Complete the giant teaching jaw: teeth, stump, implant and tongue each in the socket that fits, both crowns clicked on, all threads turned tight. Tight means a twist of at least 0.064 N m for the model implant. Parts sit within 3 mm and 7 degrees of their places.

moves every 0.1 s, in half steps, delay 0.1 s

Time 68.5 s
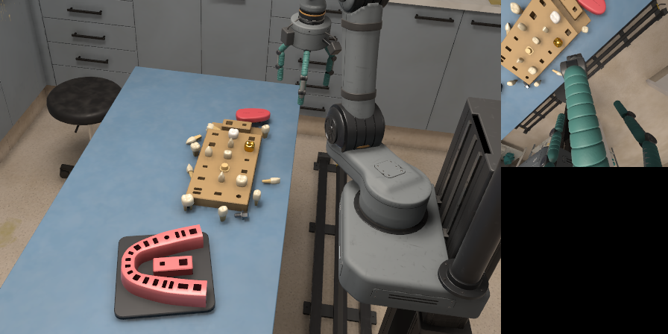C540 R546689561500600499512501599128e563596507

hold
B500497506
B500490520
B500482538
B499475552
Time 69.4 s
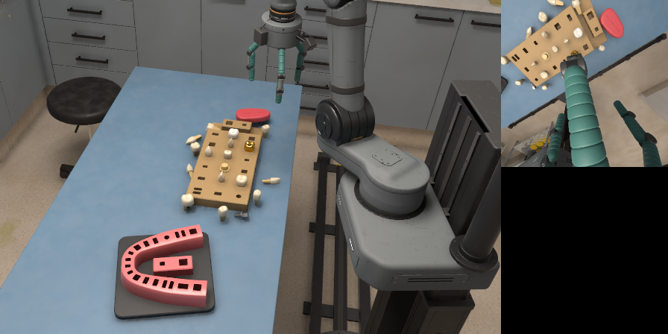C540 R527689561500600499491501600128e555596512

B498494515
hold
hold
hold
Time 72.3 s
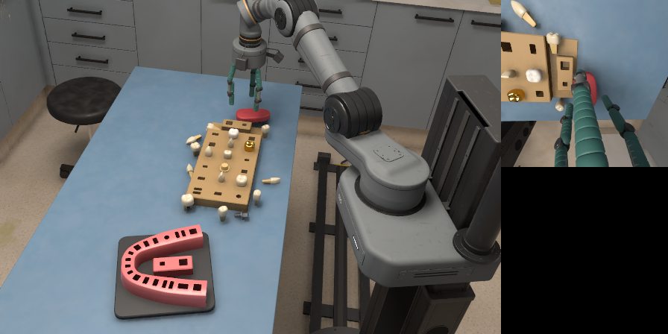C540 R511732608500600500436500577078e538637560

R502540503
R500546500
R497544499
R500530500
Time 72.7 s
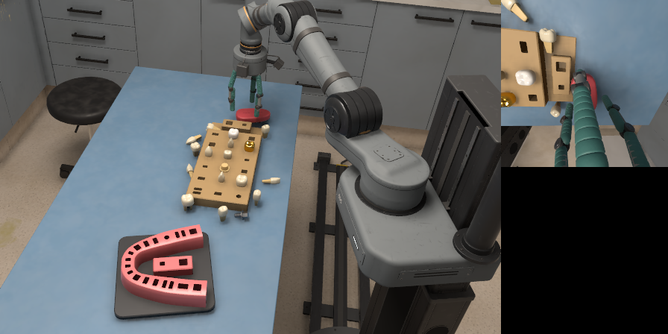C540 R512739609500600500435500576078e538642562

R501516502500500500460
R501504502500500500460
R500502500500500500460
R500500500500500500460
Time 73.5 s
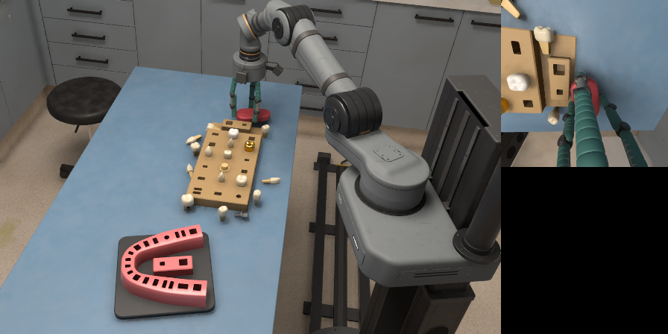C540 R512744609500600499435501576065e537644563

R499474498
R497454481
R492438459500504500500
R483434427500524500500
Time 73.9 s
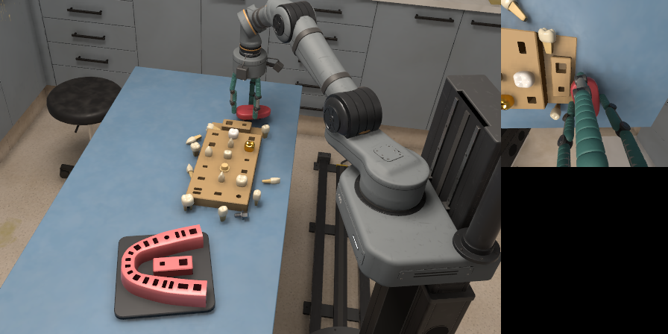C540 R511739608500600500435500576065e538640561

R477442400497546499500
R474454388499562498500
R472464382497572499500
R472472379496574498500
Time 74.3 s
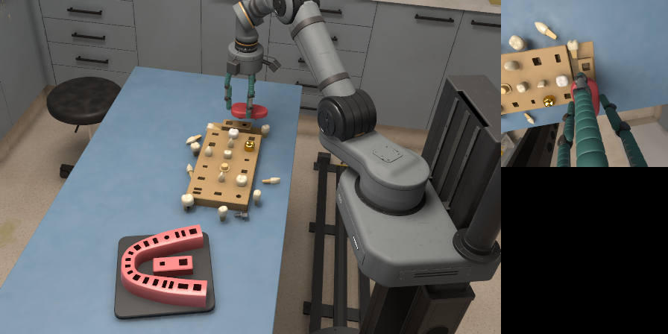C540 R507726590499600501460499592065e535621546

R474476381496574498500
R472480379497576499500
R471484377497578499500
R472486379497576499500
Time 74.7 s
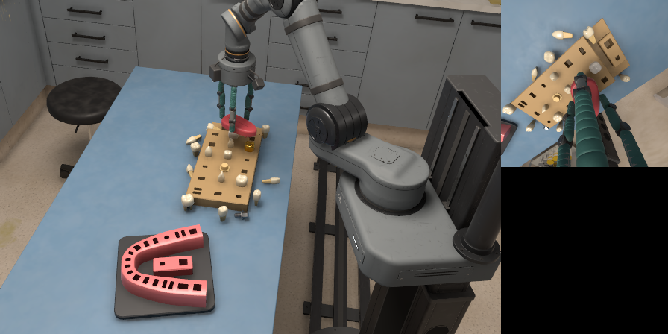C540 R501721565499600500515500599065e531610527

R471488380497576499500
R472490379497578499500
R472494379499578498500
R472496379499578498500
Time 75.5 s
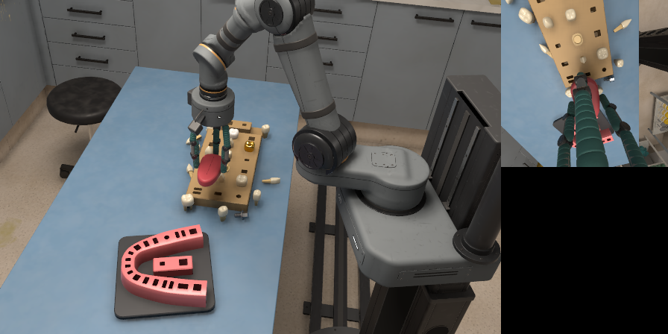C540 R489718513500600500596500526065e524601490

R474506381498576501500
R472508379500576500500
R471512380500576500500
R470516383498576501500
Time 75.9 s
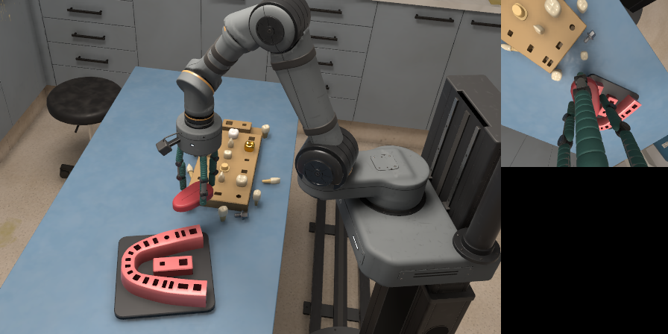C540 R484719487500600500596500470065e521601472

R471522385498574501500
R477528397498556501500
R481534414498538501500
R486538442498520501500
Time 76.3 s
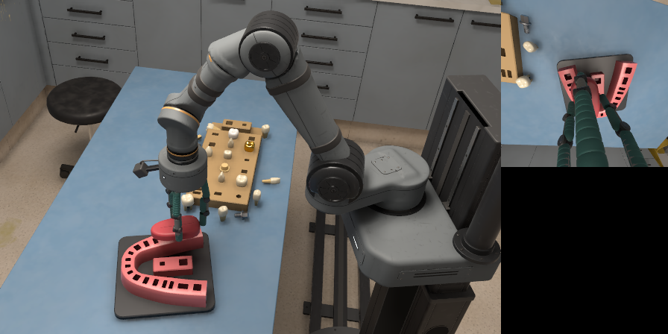C540 R478724463501600500569500428065e516605457

R491536465
R496522486
R498506497
hold
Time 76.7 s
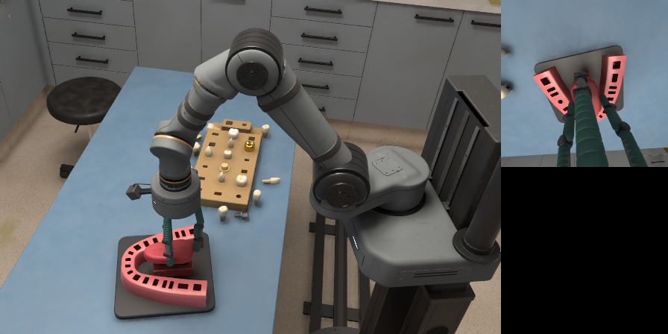C540 R476731454501600500563499422065e511610452

hold
hold
R504502502498502501500
R509504503
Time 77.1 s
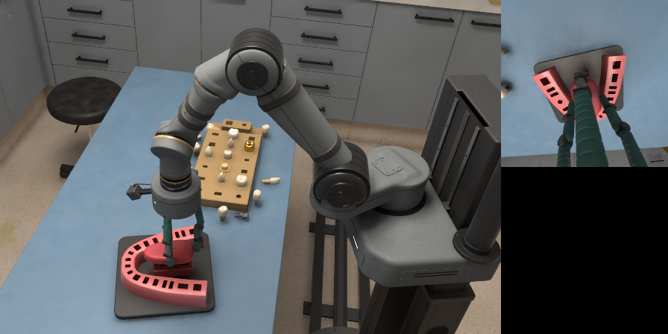C540 R476731454500600499563499422065e511609452

R508506502
R503508501
R500512500
R500514500
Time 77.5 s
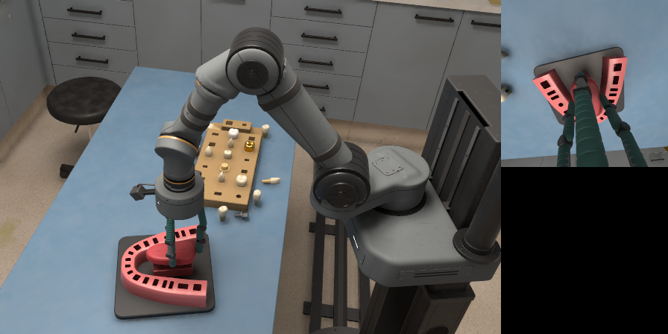C540 R477733454500600499562499421065e511610452

R500516500
R500516500
R500514500
R500510500
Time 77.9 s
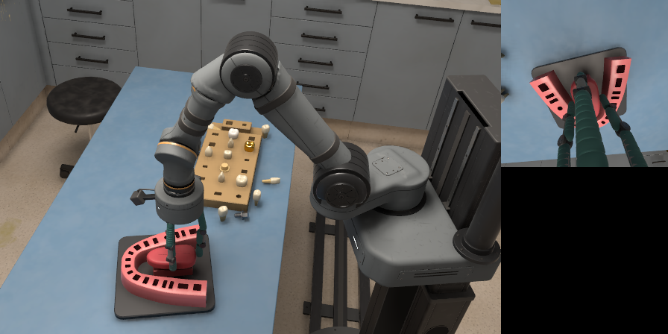C540 R477736454500600499562499422065e509612453

R500506500
hold
hold
R500502500500502500511
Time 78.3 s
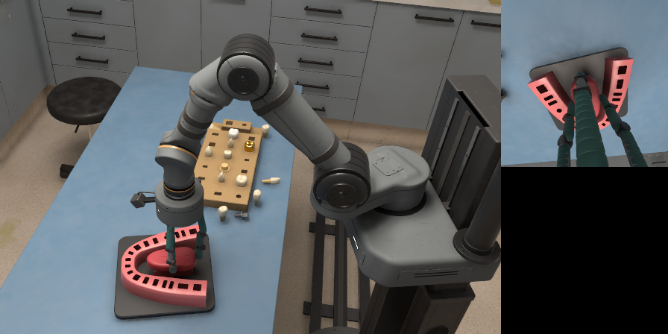C540 R477738454500600499562499422065e508613453

hold
hold
hold
R500492500
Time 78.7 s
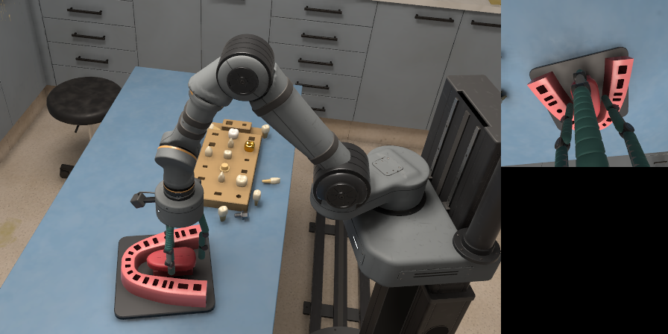C540 R477738454500600499561499421076e508613453

R500478500
R504462509500500500460
R508446526500500500460
R513440556500500500460
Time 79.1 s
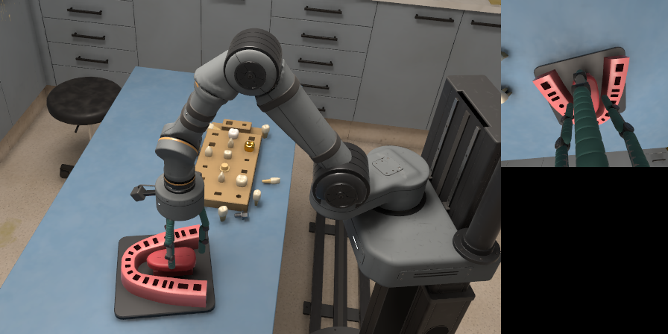C540 R478732456500600499561499421073e511610453

R520446585499502498460
R526460608501504497500
R527472617502504499500
R530482617502504499500
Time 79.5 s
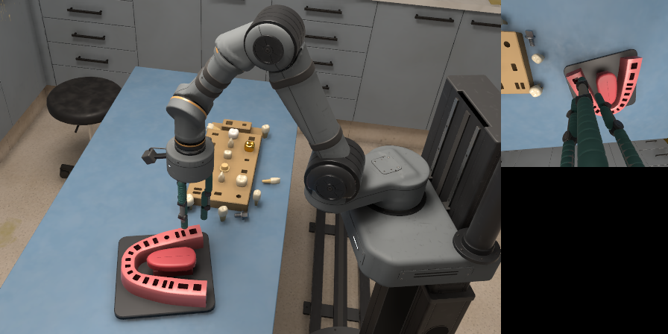C540 R482721474499600499560499420040e519603462

R531490619501504497500
R529498620501504497500
R528504621502504499500
R528510618502504499500
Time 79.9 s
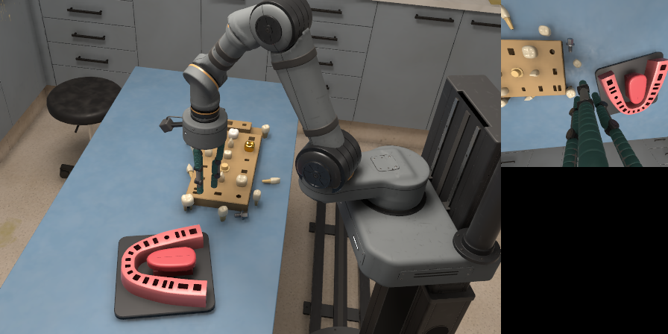C540 R488720500500600499558499419030e522602477

R527514617502504499500
R528522614503504501500
R526532612503504501500
R524540602
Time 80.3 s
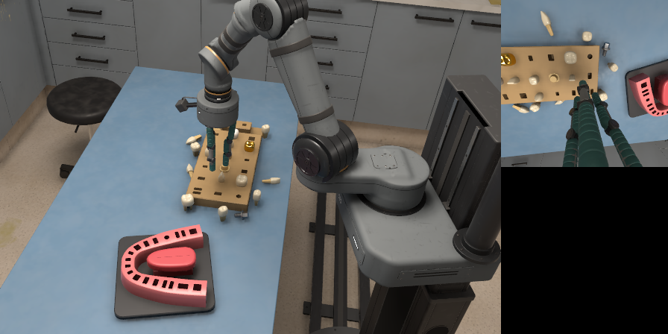C540 R494724525500600499556499417030e522605494

R520550588501504502500
R514552560
R508550533
R502536513
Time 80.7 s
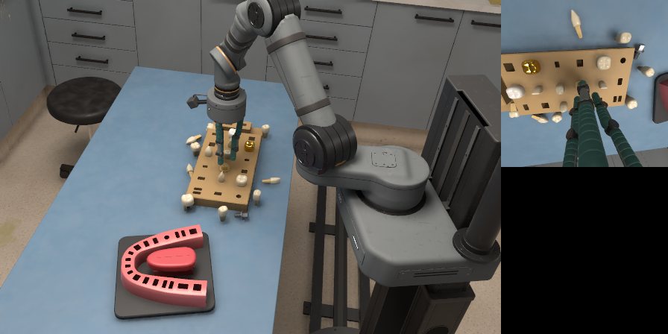C540 R498734541500600498554499416030e521613511

R499516503
R500502500502500499500
hold
hold
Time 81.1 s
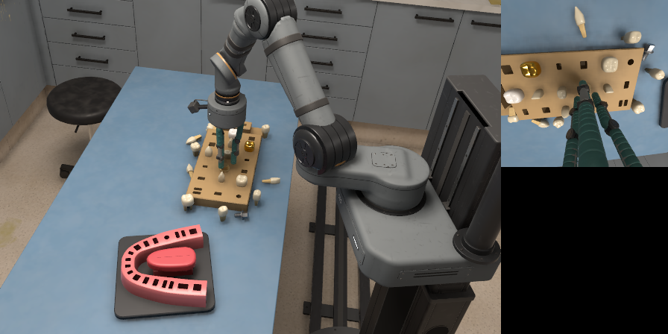C540 R498738542500600499554499416030e520616514

hold
R499514498
R498524497500502500500
R496522498
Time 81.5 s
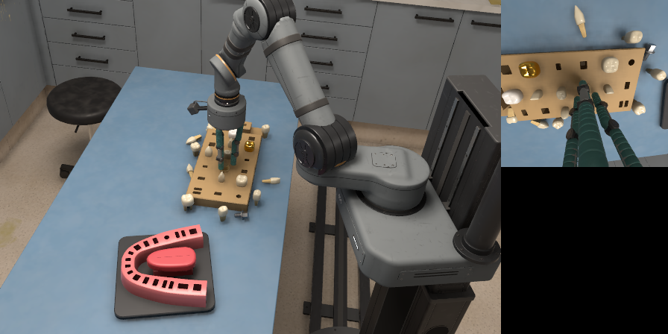C540 R498739542500600499554499416030e519617514

R497514499500500500470
hold
hold
hold
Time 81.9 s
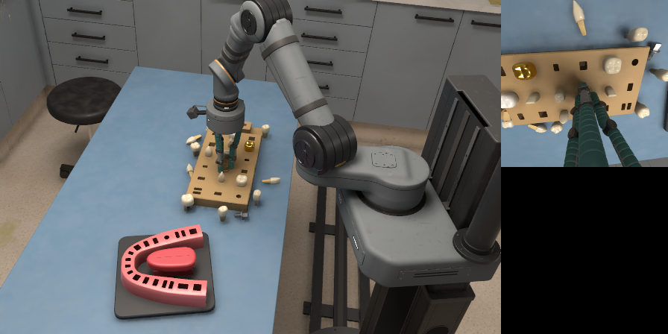C540 R497742542500600499553499415021e518619516

R500500500
hold
R500496500
R500474500
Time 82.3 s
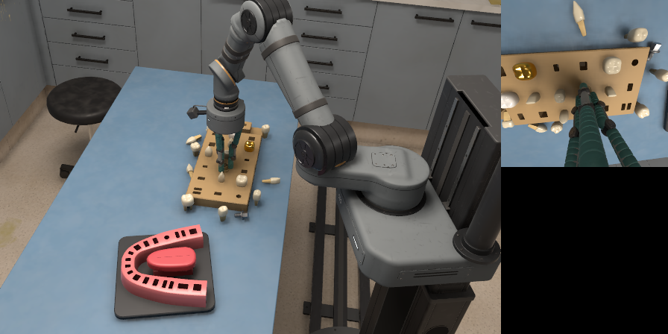C540 R497742542500600500553499415019e518619515

R499450496
R498436479500494500500
R496436457500484500500
R487444427500468500500
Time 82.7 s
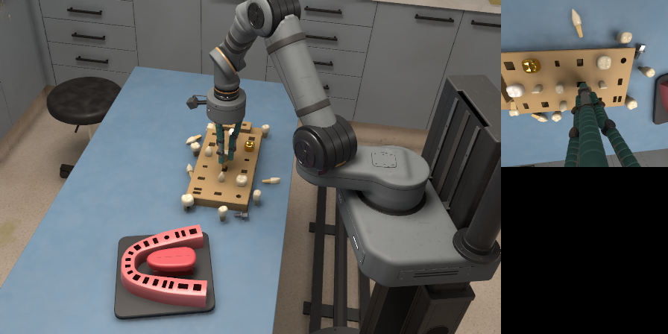C540 R497731539500600500556500417019e521613510

R481454400499454498500
R480464383499448498500
R481472381499448498500
R481480381499448498500
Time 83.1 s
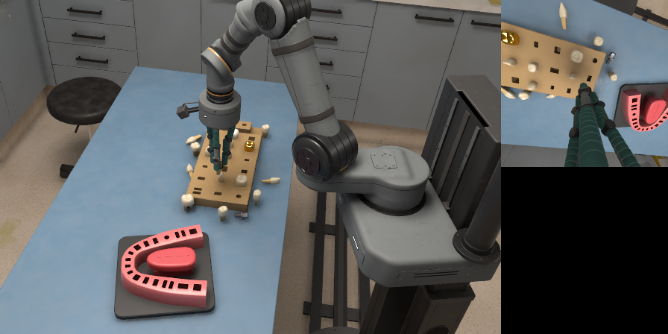C540 R493721517500600500580501440019e524604493

R480486383499448498500
R480490379497446499500
R480492379497446499500
R480494379497448499500
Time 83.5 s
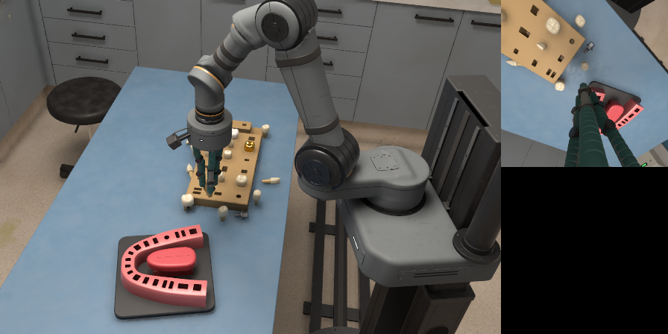C540 R489718492500600500597500476019e525600476

R478498380498448501500
R480502379498448501500
R480506379498448501500
R478512380498446501500
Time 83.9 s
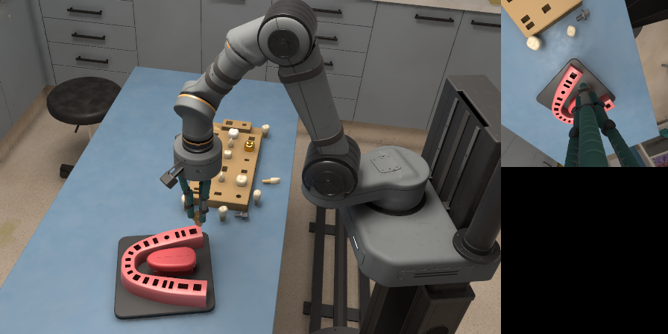C540 R485718466500600500599500515019e525600461

R477518383498446501500
R479524396498452501500
R483528410498458501500
R490534437497472499500
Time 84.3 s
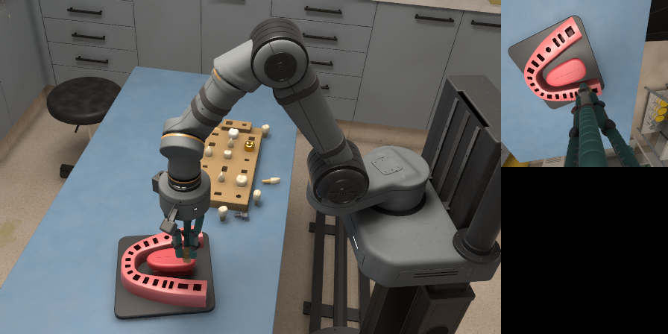C540 R481723442500600501586499550019e520603448

R493534464498488501500
R496524486
R498508497498500501500
hold
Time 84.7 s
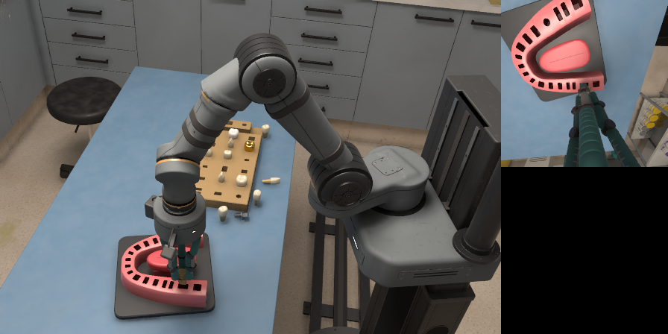C540 R480728435500600500582500558019e515607442

hold
hold
hold
R500508500500498500500
R500514500500496500500
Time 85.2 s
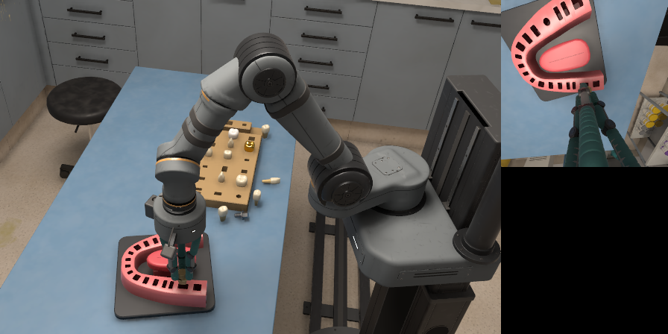C540 R480728435500600500581500558019e515607442

R500518500
R500518500
R500522500
R500526500
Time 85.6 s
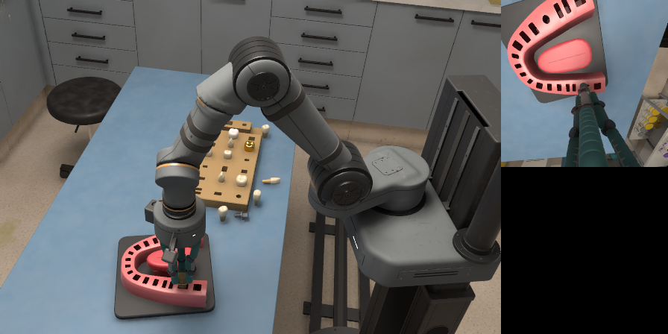C540 R480732435500600500580500560019e512608442

R500524500
R500516500
hold
hold
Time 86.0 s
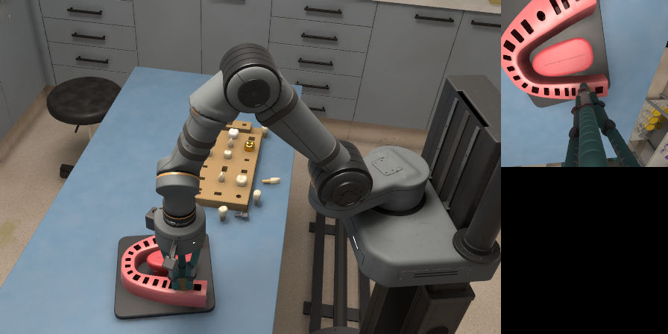C540 R480737435500600500581500559019e509611441

R500500500500500500510
R500500500502500499507
hold
hold
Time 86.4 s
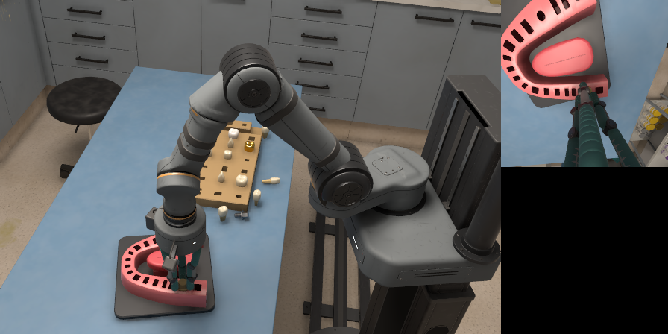C540 R480737435500600500581500559026e509611441

R500498500
R500486500
R501474504500500500503
R506466527500498500500
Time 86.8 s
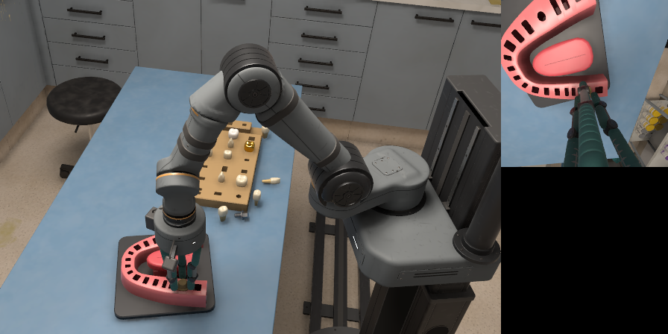C540 R480735435500600500580499559026e510611441

R510466558500496500500
R515474588
R519482608500496500500
R520488614
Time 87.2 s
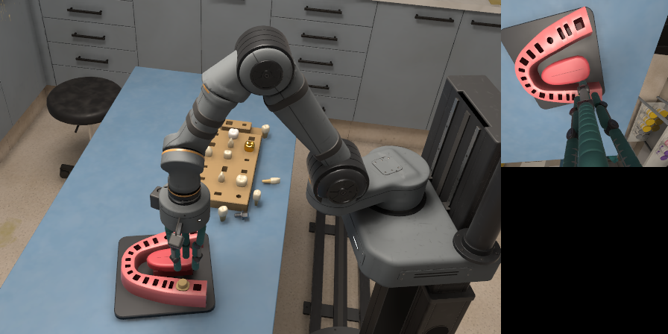C540 R482729446500600500579500561029e515605449

R521492615
R520496614502498499500
R520498617502496499500
R520500617502496499500
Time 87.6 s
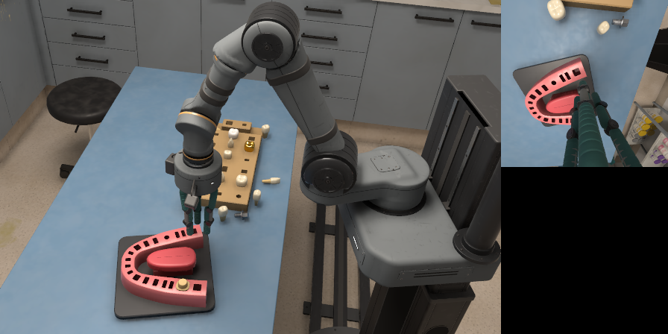C540 R486727471500600500578500562029e518603465

R521502615
R520504614502498499500
R519506615502496499500
R519510615
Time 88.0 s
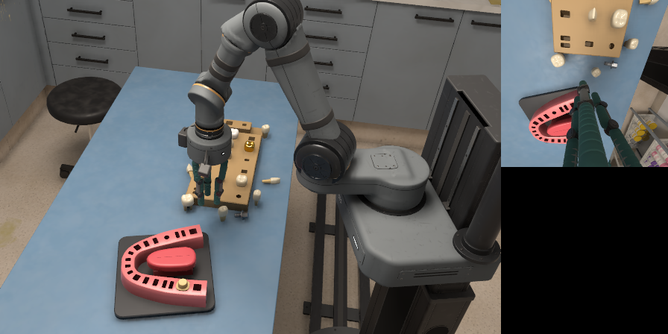C540 R490727495500600500577500564029e519603482

R519514612500498500500
R517516602500496500500
R515518588
R510524563503498501500
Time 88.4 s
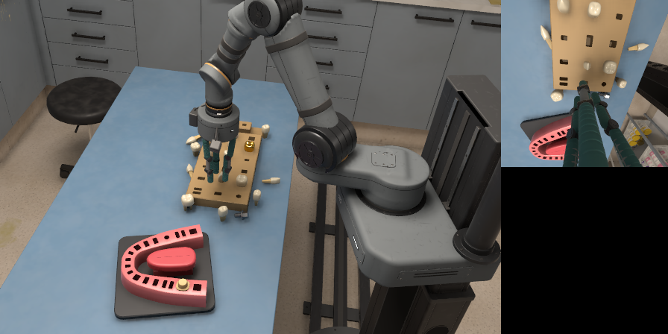C540 R494730519500600499575501567029e520606500

R508526541503498501500
R503516519
hold
hold
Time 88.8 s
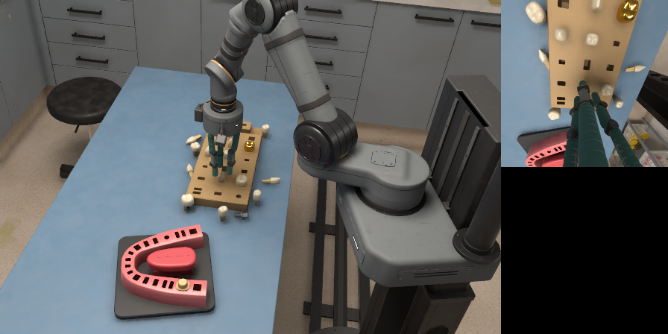C540 R496735529500600499574500568029e519610509

hold
R499512498
R501524497499500498500
R501530497
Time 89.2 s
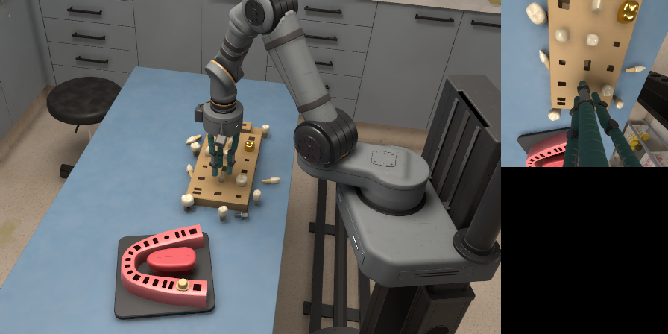C540 R496735529500600500574500568029e518610509

R500526500
R498518501
R500512500
hold
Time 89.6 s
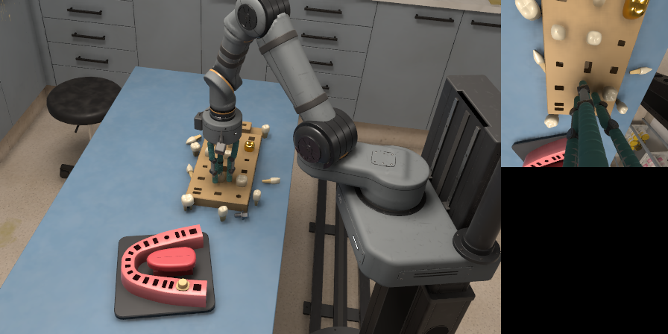C540 R496741529501600499574500568029e515614511

R500502500
hold
R500500500500500500471
hold
